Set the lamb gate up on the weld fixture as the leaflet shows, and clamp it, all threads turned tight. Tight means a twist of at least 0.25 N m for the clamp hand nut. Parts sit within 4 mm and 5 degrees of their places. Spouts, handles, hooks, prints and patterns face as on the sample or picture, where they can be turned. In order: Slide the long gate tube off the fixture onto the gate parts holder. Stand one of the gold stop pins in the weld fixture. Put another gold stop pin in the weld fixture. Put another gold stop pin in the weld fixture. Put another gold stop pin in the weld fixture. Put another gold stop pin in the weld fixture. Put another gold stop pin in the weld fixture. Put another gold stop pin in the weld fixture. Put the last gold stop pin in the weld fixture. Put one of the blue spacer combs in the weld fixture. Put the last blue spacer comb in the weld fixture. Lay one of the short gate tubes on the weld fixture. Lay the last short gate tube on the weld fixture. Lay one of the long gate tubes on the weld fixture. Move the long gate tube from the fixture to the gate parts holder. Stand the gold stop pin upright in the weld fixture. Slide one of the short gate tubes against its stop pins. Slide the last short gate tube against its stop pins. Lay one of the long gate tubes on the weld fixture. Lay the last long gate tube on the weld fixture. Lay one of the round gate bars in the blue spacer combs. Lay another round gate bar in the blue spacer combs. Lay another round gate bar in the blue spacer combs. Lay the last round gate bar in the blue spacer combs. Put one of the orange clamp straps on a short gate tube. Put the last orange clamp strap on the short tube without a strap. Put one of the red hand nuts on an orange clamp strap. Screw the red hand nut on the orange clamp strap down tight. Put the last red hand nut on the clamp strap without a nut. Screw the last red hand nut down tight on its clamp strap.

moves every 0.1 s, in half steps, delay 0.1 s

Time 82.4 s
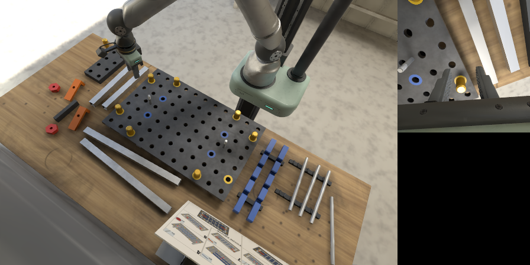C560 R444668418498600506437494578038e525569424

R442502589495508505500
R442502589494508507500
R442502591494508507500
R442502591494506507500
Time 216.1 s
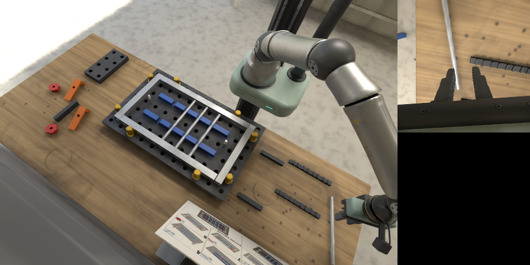C560 R627672276500600500404499527026e592594355

R510536492
R500518498
R500504500
hold
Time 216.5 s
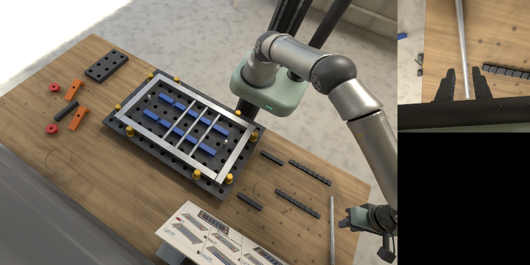C560 R629678274500600501404499527026e593597354

hold
R500520502498500500500
R500542502e489512493
R498552500e490518491
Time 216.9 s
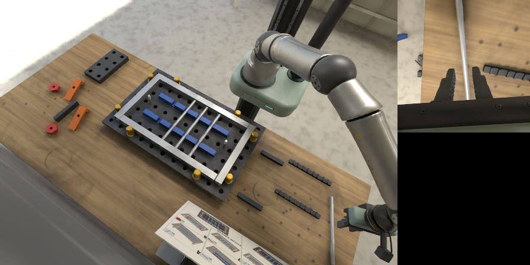C560 R629682274500600500404500527026e592598353

R498552500
R500544500
R500540500
R500534500
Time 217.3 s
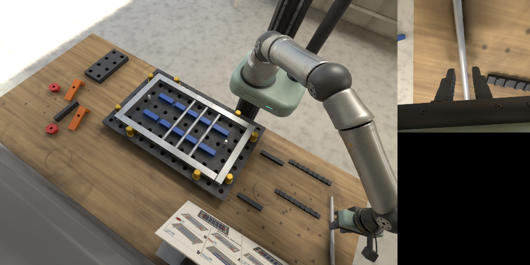C560 R629693274500600500404500527026e592602351

R502530500
R500518500
hold
hold
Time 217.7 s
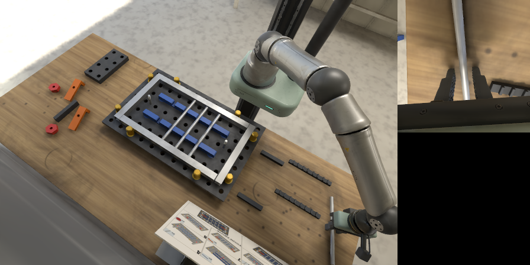C560 R629697274500600500404500527026e593604350

R500500498500500500474
hold
R500500500
hold
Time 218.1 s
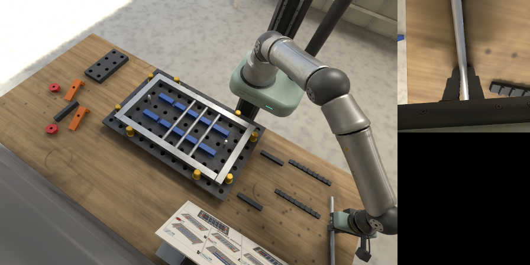C560 R629697274500600500404500527011e593604350

R500494500
R500470500
R500440502
R495414503
R488404507500502500500
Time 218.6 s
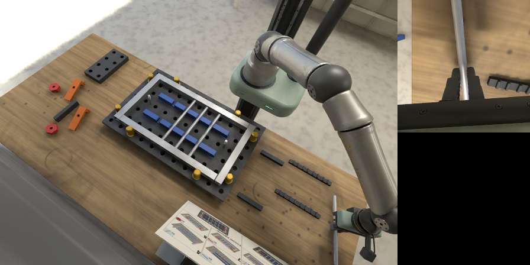C560 R629688274500600500404500527011e592599353

R472412522
R453428536500504500500
R431450548500506500500
R421468556
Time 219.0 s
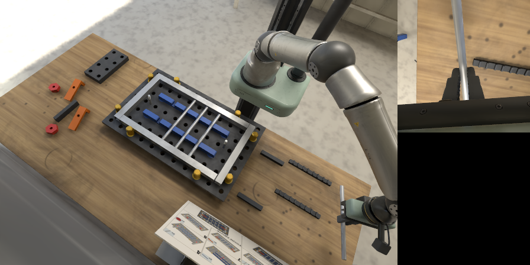C560 R621670280500600499404500529011e585584362

R416484561500504498500
R414494562500506500500
R414498562502506500500e453456553
R414498560502504500500
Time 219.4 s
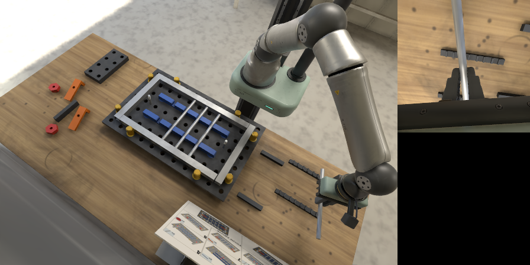C560 R602668293500600499406501533011e574572374

R412500560500504500500
R416498561500504500500
R416498563502506500500
R414500562502506500500
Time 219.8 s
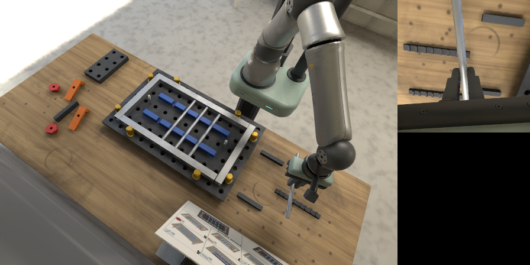C560 R583668307500600499407501536011e567564387

R414500560500504500500
R414498560500504500500
R414498562502506500500
R414500562
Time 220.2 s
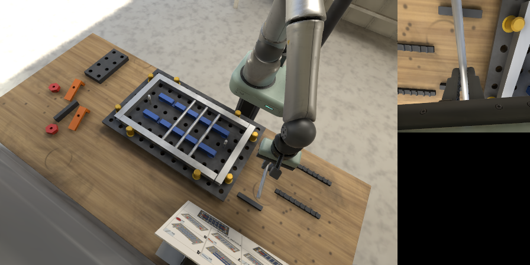C560 R564668321501600499408501540011e564559398

R414500560500504500500
R414498560500506500500
R414498562502506500500
R414500562502504500500
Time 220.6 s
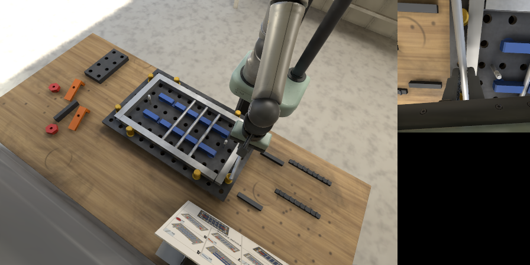C560 R544668334501600499410501543011e561556407

R414500560500504500500
R414498560500506502500
R414498560500506502500
R414498562500504500500
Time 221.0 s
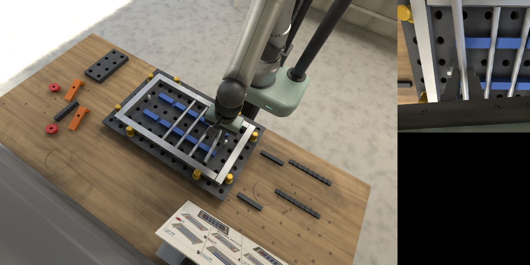C560 R525668348500600499412501547011e559555413

R414500562502504500500
R414500560502506500500
R414498560500506500500
R414498562500504500500e467506519
